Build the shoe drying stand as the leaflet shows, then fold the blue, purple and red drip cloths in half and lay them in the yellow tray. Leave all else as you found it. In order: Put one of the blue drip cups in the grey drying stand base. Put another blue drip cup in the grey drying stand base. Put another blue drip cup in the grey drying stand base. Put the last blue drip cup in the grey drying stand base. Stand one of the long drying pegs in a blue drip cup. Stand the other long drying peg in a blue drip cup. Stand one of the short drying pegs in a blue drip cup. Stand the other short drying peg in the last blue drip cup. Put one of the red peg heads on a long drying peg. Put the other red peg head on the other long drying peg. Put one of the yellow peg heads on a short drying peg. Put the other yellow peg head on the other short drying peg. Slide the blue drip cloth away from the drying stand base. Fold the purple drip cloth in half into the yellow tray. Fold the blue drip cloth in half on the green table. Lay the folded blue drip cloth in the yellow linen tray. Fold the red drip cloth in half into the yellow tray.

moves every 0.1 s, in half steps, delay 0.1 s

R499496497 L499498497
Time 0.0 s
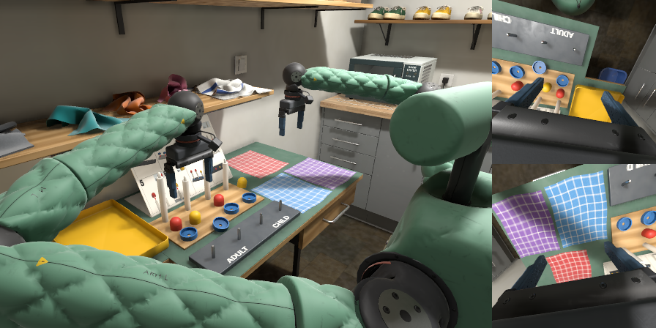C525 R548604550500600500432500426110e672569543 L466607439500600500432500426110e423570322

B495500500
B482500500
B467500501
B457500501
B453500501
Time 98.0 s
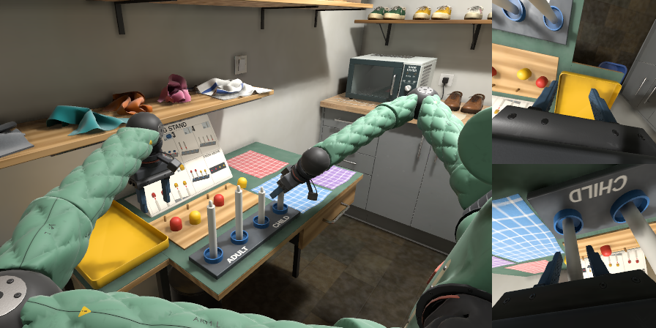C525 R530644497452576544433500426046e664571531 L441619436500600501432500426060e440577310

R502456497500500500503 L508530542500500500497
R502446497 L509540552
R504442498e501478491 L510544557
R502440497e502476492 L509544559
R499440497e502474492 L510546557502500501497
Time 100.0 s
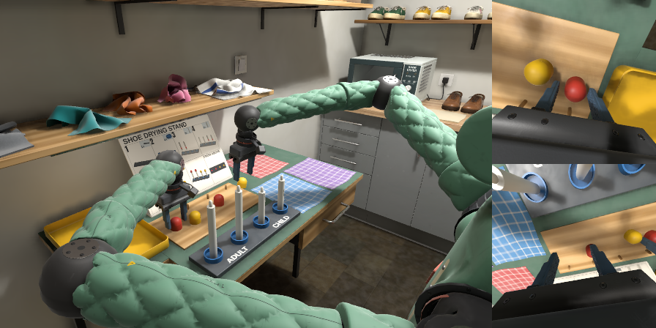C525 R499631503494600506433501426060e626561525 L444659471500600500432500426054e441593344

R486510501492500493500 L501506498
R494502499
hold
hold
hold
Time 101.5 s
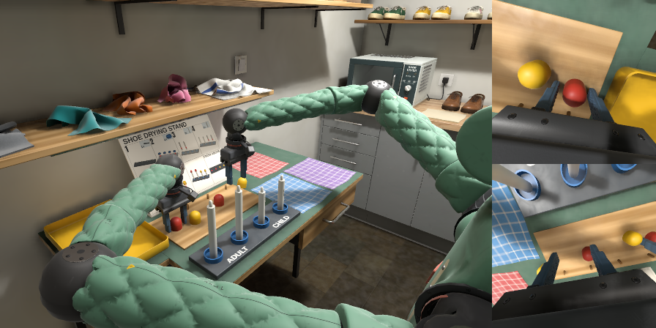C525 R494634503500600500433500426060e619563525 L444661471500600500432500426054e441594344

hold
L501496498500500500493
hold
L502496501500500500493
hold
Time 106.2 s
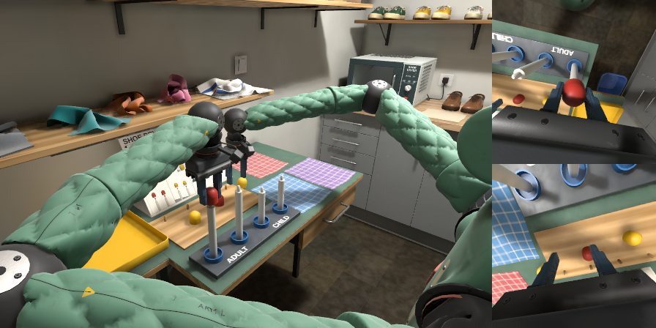C525 R494634503500600500433500426060e619563525 L479612432500600500432500426039e441570312

L503510499
L503510499
L503508499
L503506499
L503506499
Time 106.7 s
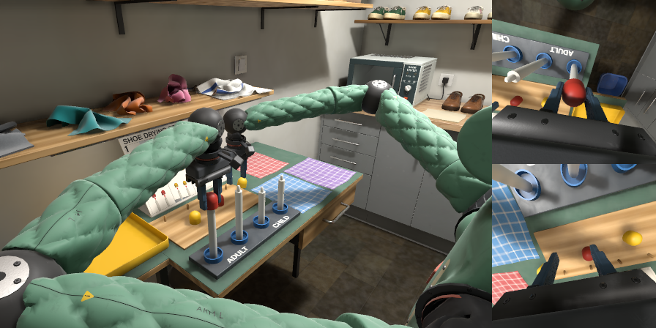C525 R494634503500600500433500426060e619563525 L479615432500600500432500426039e441572312

L503508499
L503510499500500500500
L500512500
hold
hold
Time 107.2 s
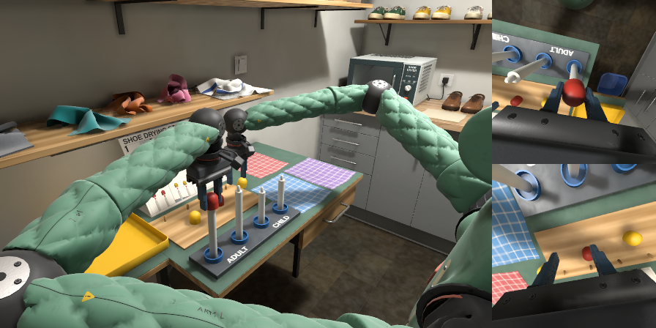C525 R494634503500600500433500426060e619564525 L479615431500600500432500426039e441572312

L503512499
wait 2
L503508499
L501506498
L501502498
L503498499
hold
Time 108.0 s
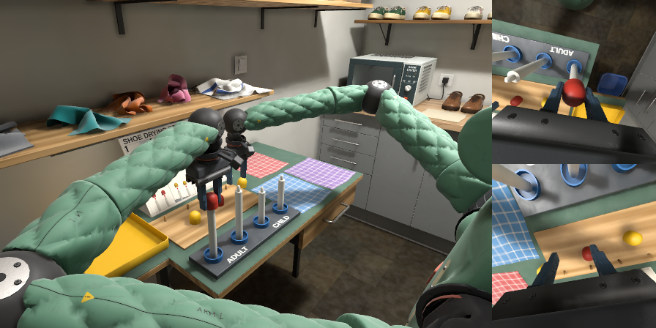C525 R494634503500600500433500426060e619564525 L479615431500600500432500426039e441572312

hold
L503498499500500500509
L503496499
hold
L501494498500500500509
hold
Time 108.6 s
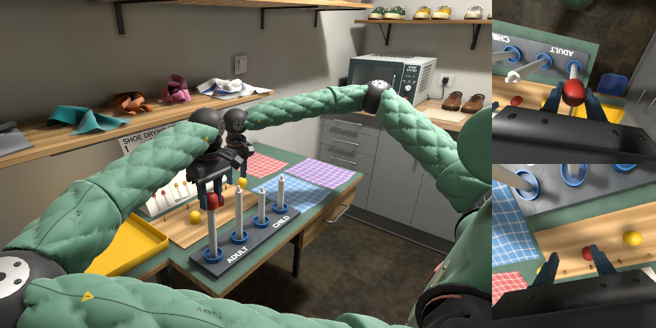C525 R494634503500600500433500426060e619563525 L479615432500600500432500426040e441572312

L503494499500500500509
hold
L503494499
hold
hold
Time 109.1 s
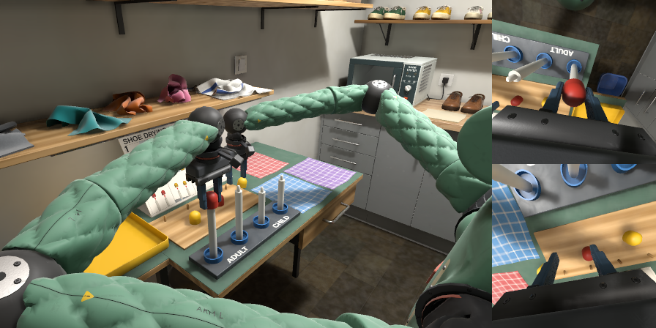C525 R494634503500600500433500426060e619563525 L479615431500600500432500426040e441572312

hold
L503500499502500501490
L503502499
L503502499
L502502501
L502502501
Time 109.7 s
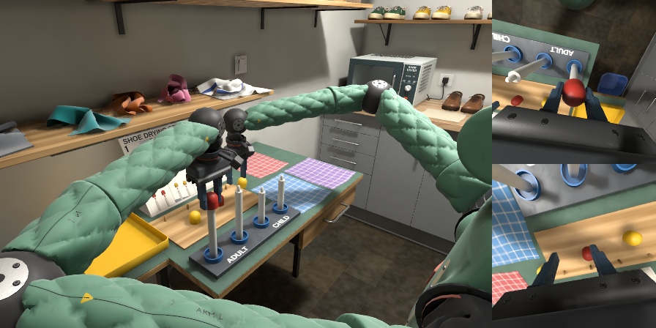C525 R494634503500600500433500426060e619563525 L479615431500600501432501426039e441572312

L503502499
L501504498
L501506498
hold
hold
L502504501
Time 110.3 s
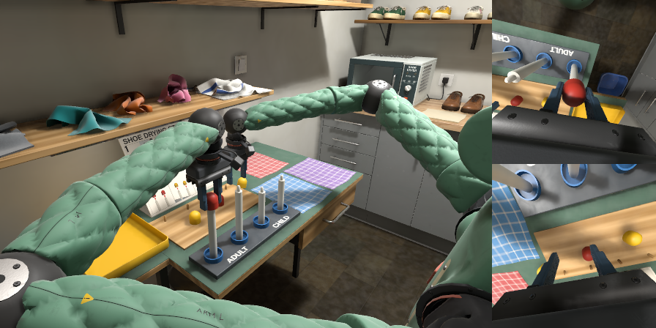C525 R494634503500600500433500426060e619564525 L479615431500600501432501426039e441572312

L502500501500500500523
hold
L503498499
hold
hold
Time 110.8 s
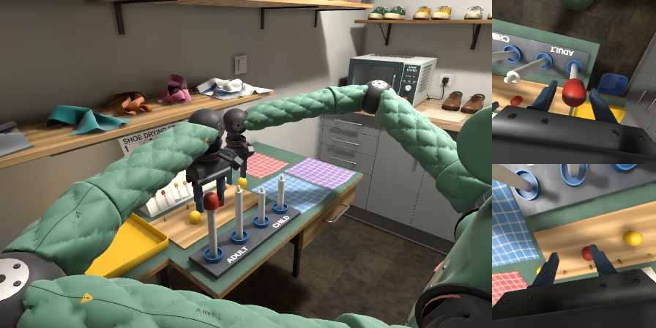C525 R494634503500600500433500426060e619564525 L479616432500600501432501426062e441572312

hold
hold
R500500500 L501492498
R496504500 L501486498
R490508501 L503476499e505488512
R485512505 L503466499
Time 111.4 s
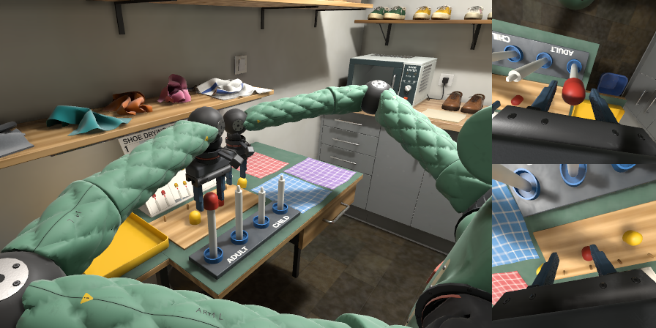C525 R494635503500600500433500426060e618564525 L479614431500600501432501426062e441572312

R480518507 L503452499
R477522507500500500497 L502448497
R474524505 L498454483
R473524507 L495462465
R473524507 L489472445
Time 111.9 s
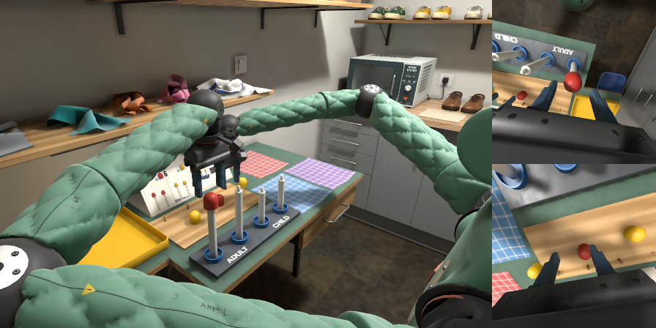C525 R487641505500600500433500426057e612567524 L479603430500600501432501426062e442567310

R473522507e459520490 L487482432e501508443
R476522505 L486486425e504508435
R483518506 L486486425497500501503
R487516506 L490490427
R488516505 L494496427500500500500
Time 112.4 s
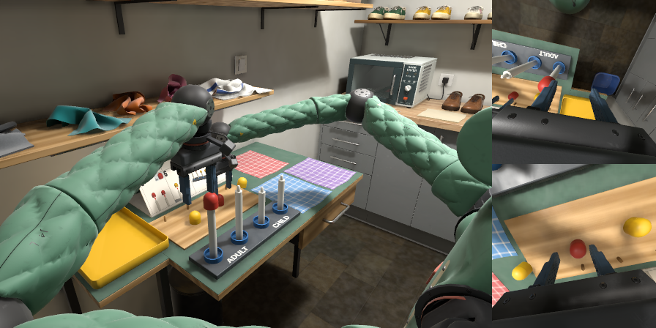C525 R480647507500600500433500426057e605571522 L475598412500600500432500426062e443568292

R489516503 L496498424
R489514503 L497500422
R494512503 L499502423e513522434
R499512502 L498502425e515522435
R502512501 L499500423e518526434
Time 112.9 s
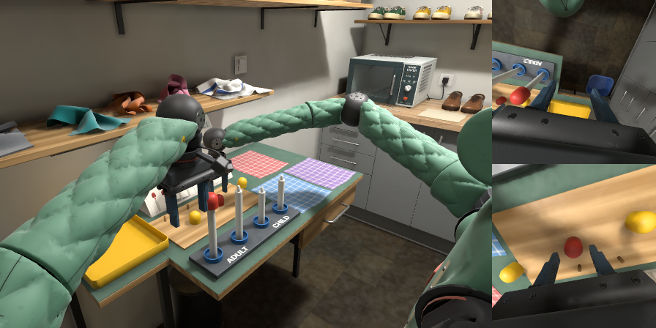C525 R477652508500600500433500426057e601574522 L473599391500600501432501426065e446574272

R503512499 L498500425498500499503
R503514499 L498502425
R503512499 L498502425
R503512499 L498502425
R502512501 L500500426
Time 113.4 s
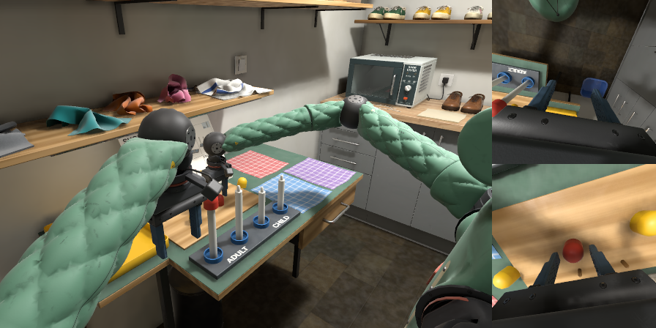C525 R477656508500600500433500426057e601576522 L471600370500600501432501426068e453583251

R502512501 L499500427
R503512499 L498502429499500502503
R504510500 L498500436
R503506502 L500500449
R502504501 L501498466
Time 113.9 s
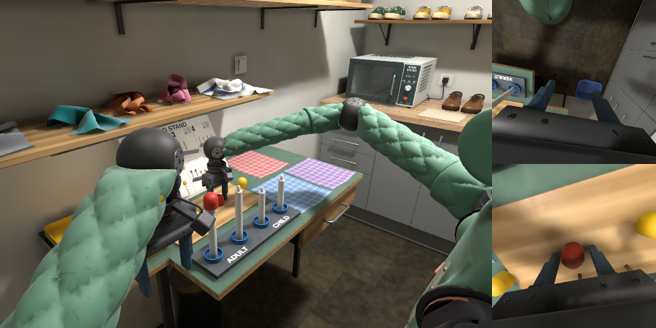C525 R477660508500600500433500426057e600578522 L470601350500600501432500426071e462592233

L501498482
L501498494
hold
hold
hold
hold
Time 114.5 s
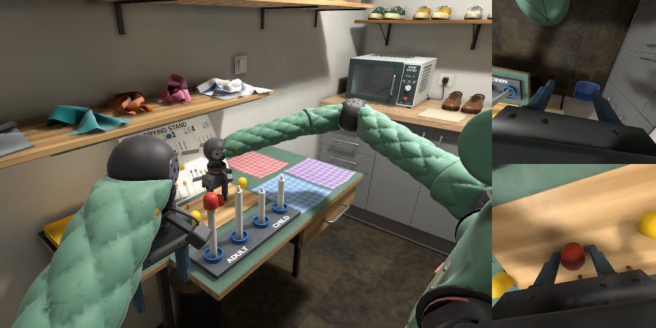C525 R477661508500600500433500426057e600579522 L470602345500600500432500426071e465594229

R504498500 L504494500
hold
L504496500
hold
hold
R502496501500500500493
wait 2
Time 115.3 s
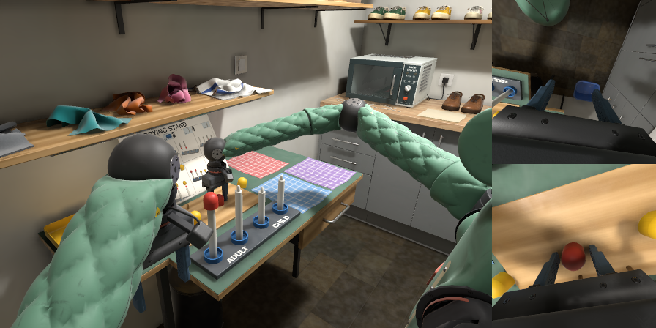C525 R477661509500600500433500426051e600579522 L470601345500600500432500426071e465594229

R504498500502500501493
hold
R503496499500500500493
hold
R503496499500500500493
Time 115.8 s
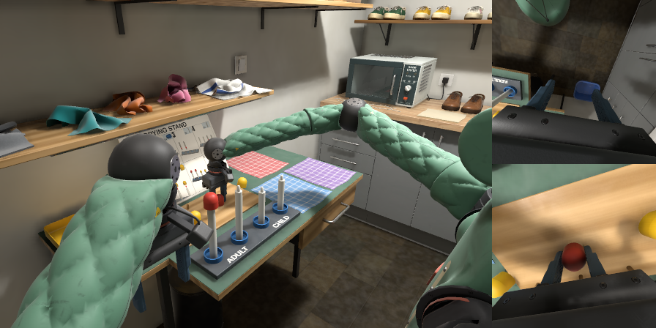C525 R477661508500600500433500426039e600579522 L470601345500600500432500426071e465594229

hold
R502498501499500502493
R502498501
R503496499500500500500
R503496499
hold
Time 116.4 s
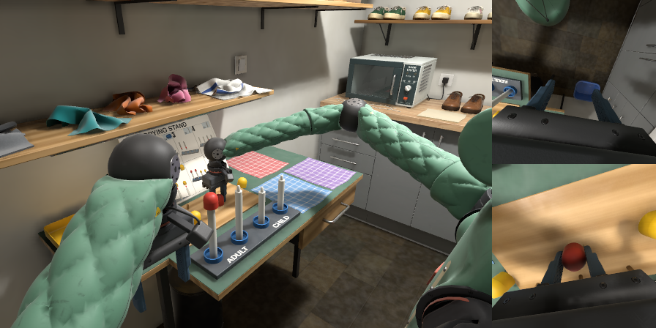C525 R477661508500600500433500426039e600579523 L470601345500600500432500426071e465594229

hold
R504492498
R504488498
R505478496
R507470488e492488493
R513460470e495480492
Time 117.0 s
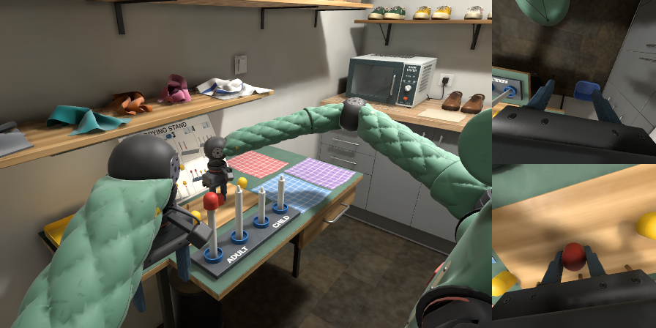C525 R477659508500600500433500426039e601578523 L470601345500600500432500426071e465594229

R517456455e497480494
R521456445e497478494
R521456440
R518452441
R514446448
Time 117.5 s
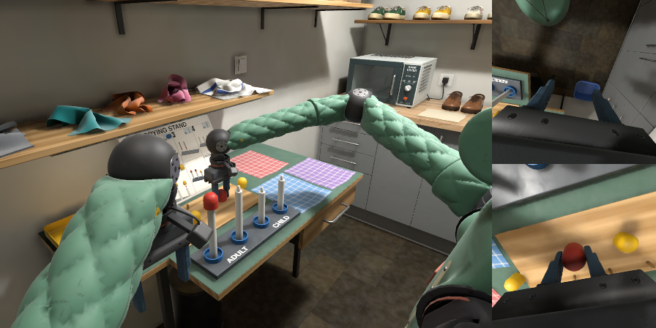C525 R481649496500600501433500426039e603569521 L470601345500600500432500426071e465594229

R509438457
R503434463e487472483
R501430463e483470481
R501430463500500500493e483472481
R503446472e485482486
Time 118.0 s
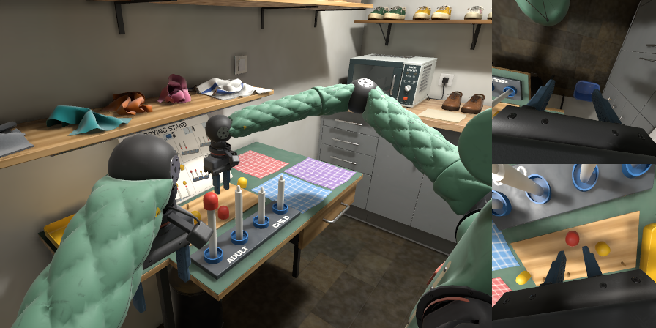C525 R482632483500600500433500426032e603560518 L470602345500600500432500426071e465594229

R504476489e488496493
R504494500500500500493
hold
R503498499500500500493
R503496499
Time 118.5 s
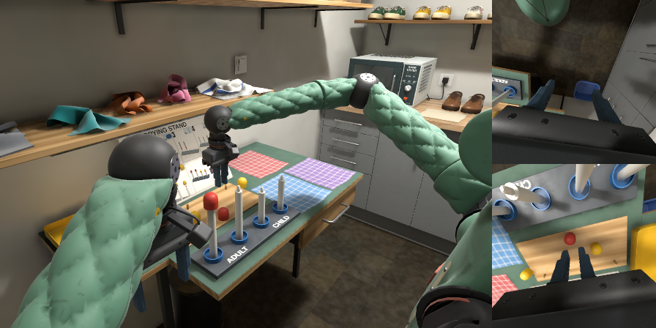C525 R483626480500600501433500426018e603557517 L470601345500600500432500426071e465594229

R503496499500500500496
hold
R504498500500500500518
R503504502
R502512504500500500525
